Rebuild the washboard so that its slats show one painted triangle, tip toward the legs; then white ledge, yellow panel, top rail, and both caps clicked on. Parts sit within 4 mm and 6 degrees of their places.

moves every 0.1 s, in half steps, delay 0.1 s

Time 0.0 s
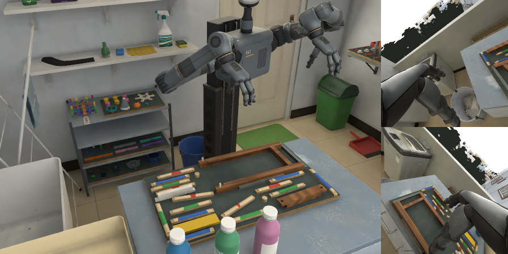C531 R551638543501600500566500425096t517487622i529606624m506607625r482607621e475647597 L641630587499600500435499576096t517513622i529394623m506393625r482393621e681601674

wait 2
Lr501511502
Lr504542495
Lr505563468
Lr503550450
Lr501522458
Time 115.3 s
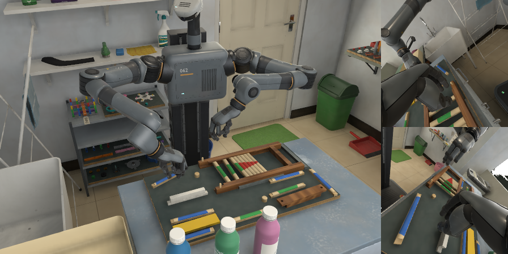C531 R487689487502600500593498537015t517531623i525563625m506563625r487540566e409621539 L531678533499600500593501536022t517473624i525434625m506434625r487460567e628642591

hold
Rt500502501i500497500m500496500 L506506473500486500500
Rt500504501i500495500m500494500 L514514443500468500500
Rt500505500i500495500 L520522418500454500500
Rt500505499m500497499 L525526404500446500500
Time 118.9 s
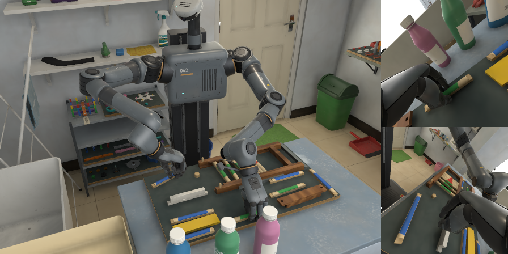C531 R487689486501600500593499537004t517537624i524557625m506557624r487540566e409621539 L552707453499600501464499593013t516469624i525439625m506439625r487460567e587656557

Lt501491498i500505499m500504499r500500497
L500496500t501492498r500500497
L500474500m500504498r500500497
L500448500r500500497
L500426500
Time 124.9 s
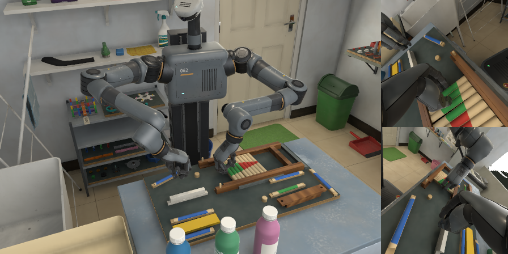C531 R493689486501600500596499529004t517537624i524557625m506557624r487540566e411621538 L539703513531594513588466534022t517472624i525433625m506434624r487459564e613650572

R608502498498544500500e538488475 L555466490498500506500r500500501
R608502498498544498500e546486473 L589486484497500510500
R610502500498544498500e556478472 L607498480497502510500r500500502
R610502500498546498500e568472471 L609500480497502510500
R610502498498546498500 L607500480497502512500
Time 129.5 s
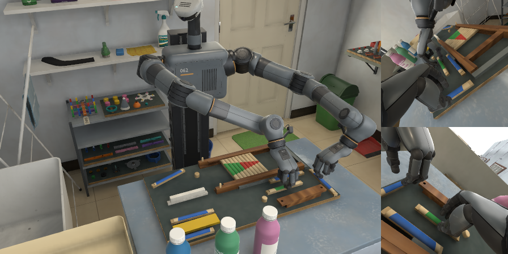C531 R591702490500600502540502408019t517529624i525565625m506565624r487540566e494631532 L627699497500600501595500532022t517472624i525433625m506434624r487460566e623645584

R498516502500506500500
R498524502
R498526500
R500516500
hold
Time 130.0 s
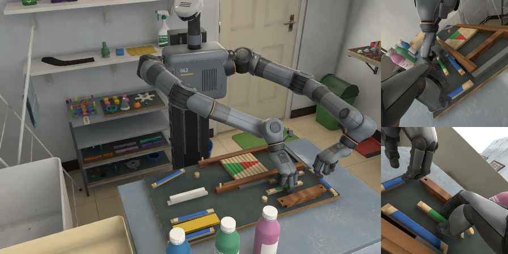C531 R591707490500600502537502407022t517528624i525566625m506566624r487540566e495634533 L627699497500600501595500532022t517472624i525433625m506434624r487460566e623645584

hold
R500504500t500499499
Rt500505500i500497500m500497500
R500502500t500506500i499495500m500495500
R498500500i499494500m500495500
R498500498t501503499i500498500m500499500
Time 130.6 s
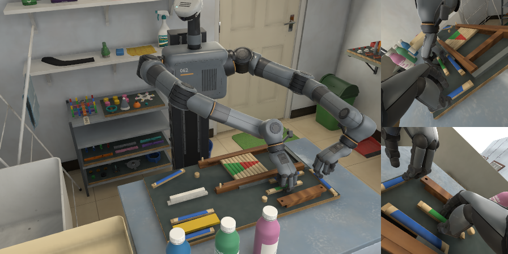C531 R591707490500600502537502407018t516529624i525564625m506563625r487540566e495634533 L627699497500600501595500532022t517472624i525433625m506434624r487460566e623645584

R500500498t501506498i500497499m500498499r500500499
Rt501510497i500496498m500497498r500500497
hold
Rt500508498m500497499r500500497
R500494500r500500497
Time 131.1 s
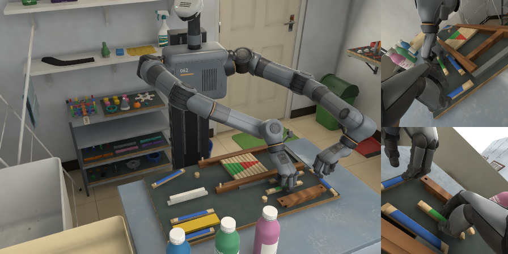C531 R591707490500600502537502407012t517533623i525562624m506561624r487540564e495634533 L627699497500600501595500532022t517472624i525433625m506434624r487460566e623645584

R500470500r500500497
R498442500t501507498r500500497
R494420502502498500500e485450489 Le500500500
R484412505502490502500r500501497e471442484
R449440512502466502500e417452464
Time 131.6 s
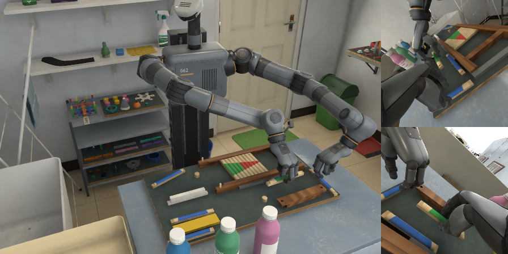C531 R590696490500600502538502407012t516533623i525561624m506562624r487540560e492628531 L627699497500600501595500532022t517472624i525433625m506434624r487460566e623645584

R411476520504442500500e372462453
R391496524506430500500r500501499
R388502526506428500500
R390502526506428500500
R392502528506428500500
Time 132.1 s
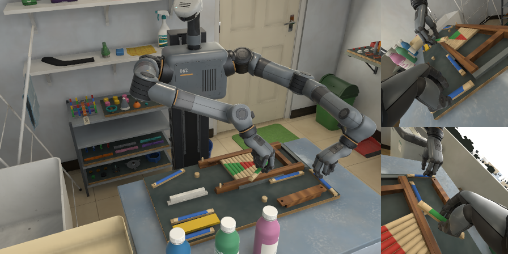C531 R565688496499600504582503443012t516533623i525562624m506562624r487542557e461618522 L627699497500600501595500532022t517472624i525433625m506434624r487460566e623645584

R394500526506428500500
R392502526506428500500
R392502526508428499500
R394504526508428499500
R404514525508434497500
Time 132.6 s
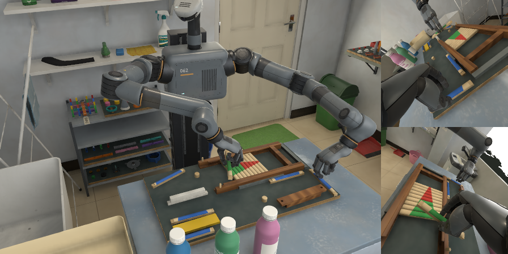C531 R535688503498600506600502508012t516533623i525562624m506562624r487542557e433619526 L627699497500600501595500532022t517472624i525433625m506434624r487460566e623645584

R417526522508444499500
R451542514506466500500e488526503
R484550505e506520496
R498534502502498502500
R500512500
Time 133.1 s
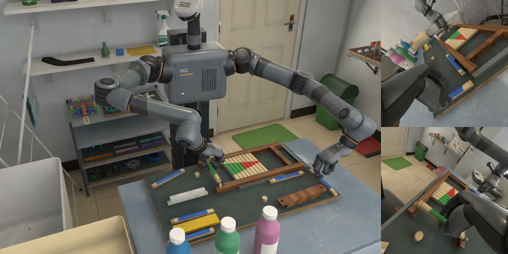C531 R521697507497600509592499540012t516533623i525562624m506562624r487542557e425626528 L627699497500600501595500532022t517472624i525433625m506434624r487460566e623645584

hold
hold
hold
hold
hold
R500502500496504498500 L500518496498500502500
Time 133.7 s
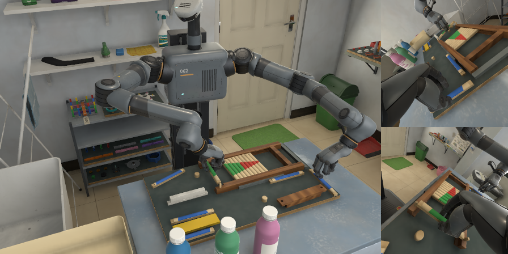C531 R521697507497600509592500540012t516533623i525562624m506562624r487542557e425627528 L627699497500600501595500532022t517472624i525433625m506434624r487460566e623645584

R500504500494506498500 L499534492496500502500
R500510500 L500538494
R500516498 L500532498e493504492
R502518498m500496498r500501499 L500520500
R502514496 L500506500
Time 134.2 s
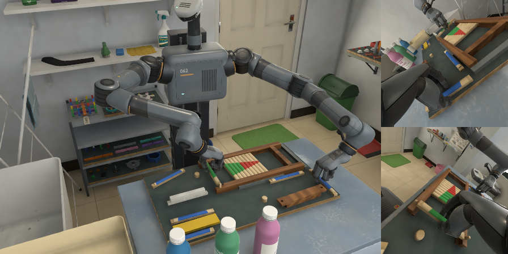C531 R521700506497600506593500538012t516533623i525562624m506562624r487542557e425627528 L627707496499600500595501532022t517472624i525433625m506434624r487460566e621648582

R500516496496502498500
R500518500492500497500
R498518502490500495500
R498516504490500495500
Li500500499
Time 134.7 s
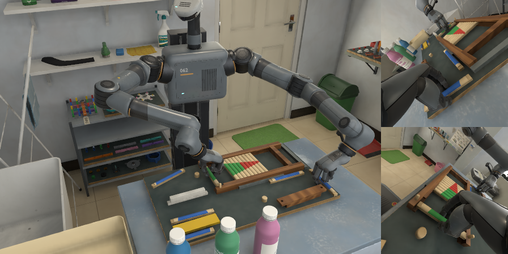C531 R522704506499600502593500538012t517533623i525561624m506561624r486543556e424629529 L627707496499600499595502532022t517472624i525434625m506434624r487460566e621648581

R500504502498500500500
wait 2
R500502500500500500500
hold
Li500501501
hold
L500502500
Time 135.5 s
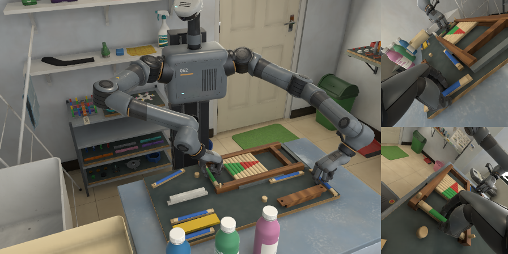C531 R521705506501600498593500537012t517533623i525561624m506561624r486543556e423629529 L627707496499600499595502532022t517472624i525434624m506434624r487460566e621648581

L500504500
L500506500
L500508500
hold
Li500499500
hold
R504502502t501505499i500497500m500498500 Lt500497500i500503500m500502500
R525502510500498500500t500502500i500499500m500499500 L502504500t500495500i500504500m500504500
R547502519500496500500t500501500i500500499m500500499 L502500502t500495500i500505500m500504500
R556502520t500501500i500500499m500500499 Lt500494500i500505500m500504501
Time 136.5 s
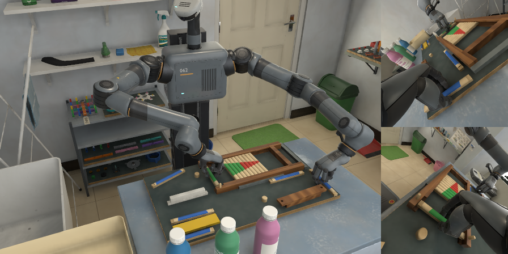C531 R523705507501600498593500538013t516532624i525561624m506561624r486543556e424629529 L627707496499600499595502532019t517471624i525436625m506436624r487460566e621648581

R551496518 Lt501495499i500502500m500501500
R529472512e520482493 Lt501493498i500503499m500503499r500500498
R506446504 Lt501492497i500504498m500503498r500500497
R482428501i500500501m500500501r500499502 Lt501491497i500506498m500505498
R460426505502500500500t500499500r500499505 L498496498t501491498r500500497
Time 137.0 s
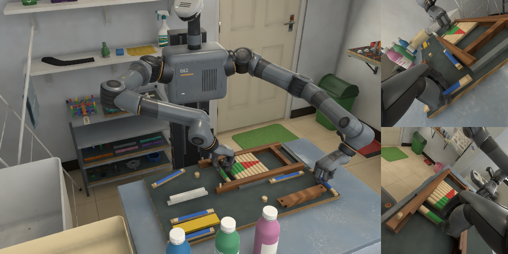C531 R533699511501600498592500539013t516532624i525561624m506561623r486543556e430627526 L628707496499600499595501532013t516468624i525439625m506439625r487460565e621648582

R428452507i500501501m500501501r500499505 L498474498r500500497
R402482509r500499505e425476545 L496446498r500500497
R393498512r500499505 L488424501
R391500512502500500500r500499505 L472420502r500500497
R393500514 L440450506
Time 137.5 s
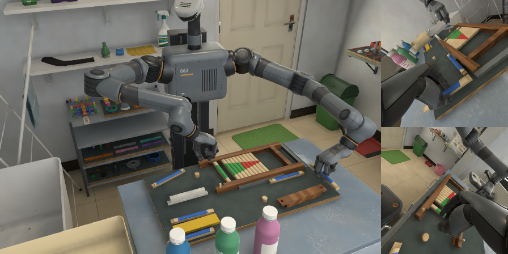C531 R516689512501600498592500539014t516531624i525562625m506562624r487541562e412620536 L627699496499600499595501532012t516468624i525439624m506439624r487459561e623644584

R393502512502502502500 L408484508502500502500e516498529
R392502510 L396500507504500502500r500499498e510504521
R390502510502500502500 L394502507e507502516
R391502512 L394502507502498502500
R395502511504500502500 L394500509502498502500r500498499
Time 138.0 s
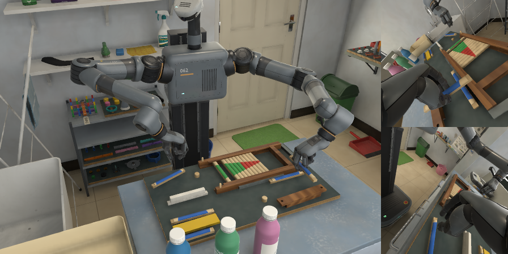C531 R487689515501600499593499538014t516531624i525562625m506562624r487541566e396615556 L606691498499600501595501532012t516468624i525439624m506439624r487459557e626643590

R414500510 L394500509502500502500
R436500507 L394502509502500502500
R466502502 L396500507502500504500
L396500507502500504500e486506477
L396502509502498502500
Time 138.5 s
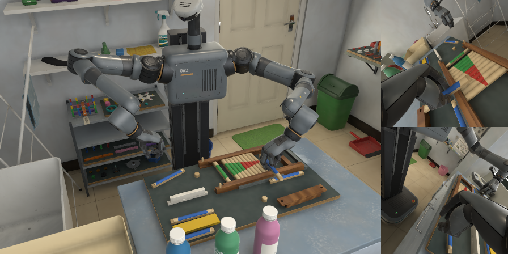C531 R464689517501600500593499538014t516531624i525562625m506562624r487541566e390611569 L573691500498600504594501533012t516468624i525439624m506439624r486457556e625646588

L394500509502498502500
L392498510
L394500509502500500500
L396500509502500502500
L394502509502498502500e465504458
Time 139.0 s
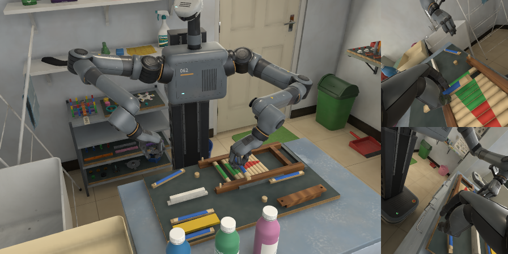C531 R464689517501600500593499538014t516531624i525562625m506562624r487541566e390611568 L545691503497600507594500534012t516468624i525439624m506439624r486457556e619648579

L396504509
L406510509502500502500
L442528506
L478542504
L498530500
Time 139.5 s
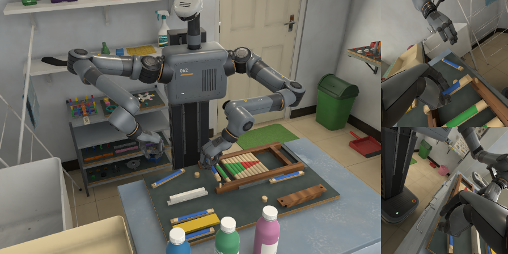C531 R464689517501600500593499538014t516531624i525562625m506562624r487541566e390611568 L520693505496599509594500534012t516468624i525439624m506439624r486457556e609651569

hold
hold
hold
hold
hold
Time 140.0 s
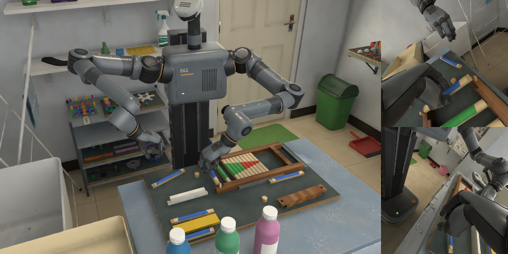C531 R464689517501600500593499538014t516531624i525562625m506562624r487541566e390611568 L519698505496599509594501534012t516468624i525439624m506439624r486457556e608653569

hold
hold
Rt500503500i500497500m500498500 L500502504496496498500
Rt500505500i500495500m500496500 L501506508492494497500
Rm500496500 L501510508
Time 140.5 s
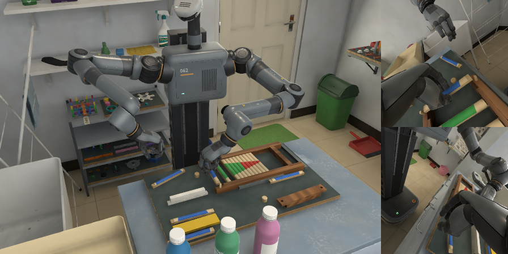C531 R464689517501600500593499538012t516533624i525561625m506561624r487541566e390611568 L519699505497600507593501536012t516468624i525439624m506439624r486457556e609653570

Rt501503499i500498499m500499500 L500516502
Rt501507498i500496499m500497499r500500498 L502516498
Rt500501500i500499500m500499500r500499500 L502514494
Rt500503499i500498499m500498499r500500499 L502516496496500498500
Rt500504499i500497499m500498499r500500497 L500520502492500497500
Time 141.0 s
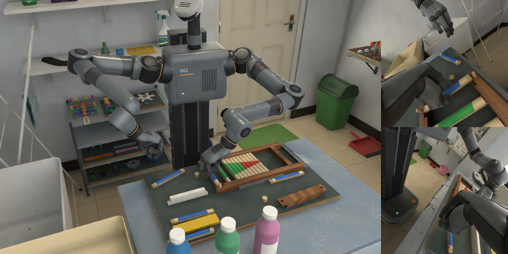C531 R464689517501600500593499538001t517539623i524556624m506557624r487540566e390611568 L520703505497600505593501537012t517468624i525439624m506439624r486457556e609655571

Rt500498501i500502501m500500501r500500501 L500518504490498495500t500491498
L498516504490500495500
R500500500 L498510504492500499500
hold
Rt500499500
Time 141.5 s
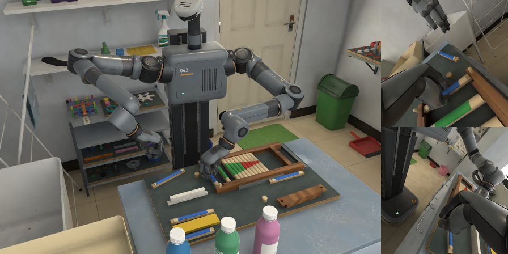C531 R464689517501600500593499538003t517537624i524557625m506557625r487540567e390611568 L520706506500600497593501537012t516468624i525440624m506440624r486457556e610657573

hold
hold
L498502500505500492500t500495499i500502500m500502500
L498500500509500483500t501500500i500501500m500501500
L496496498512502477500t500501500i500499500m500499500
L496490498516500473500t500502500i500498500m500498500
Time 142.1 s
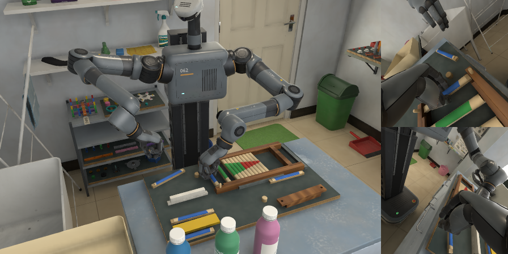C531 R464689517501600500593499538004t517537624i524557625m506557625r487540567e390611568 L520706506508600501593492537014t516469624i525439625m506439625r486457556e608655570

L496486498516500471500t500502500i500497500m500497500
L500488500514502471500t500502500i500497500m500497500
L525492510509500479500t500503500i500497500m500497500r500501503
L550494521505500490500t501502500r500502506e529482514
L556498522r500502506e540488525
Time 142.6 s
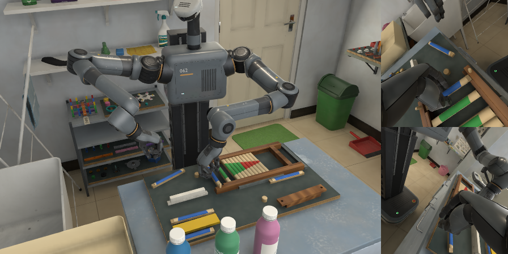C531 R463689517501600501593499538004t517537624i524557625m506557625r487540567e390611568 L523703507531594513588467534021t516472624i525435625m506435625r487458558e601648561

L547494517r500501504e534490524
L522478502498494500500r500501503
L497462482494484500500
L477466456486468503500r500500502
L465482434480452505500r500500502
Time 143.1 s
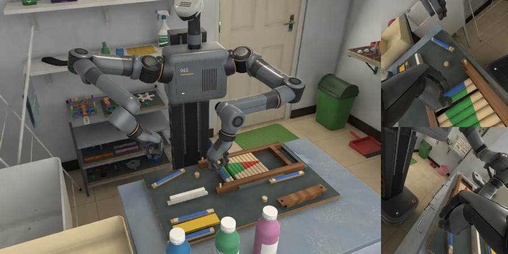C531 R464689517501600500593499538004t517537624i524557625m506557625r487540567e390610568 L530697507530595512585468543022t517473624i525434625m506434625r487460564e607645566

L463492424478444506500t500500499r500500502
L460496423478442508500
L460500423479440510500
L460502423479440510500
L458500423481440509500
